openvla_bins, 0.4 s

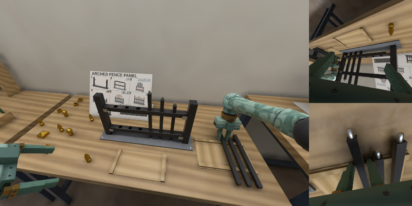R 366 191 656, -4 93 35, 99 8 -11, 28. L -300 177 350, 56 31 76, -62 -46 64, 110. Base. Head -14 36. Camera 563, 0 -81 -58

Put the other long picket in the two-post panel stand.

128 128 128 128 128 128 1 128 128 128 128 128 128 255 128 128 128 128 128
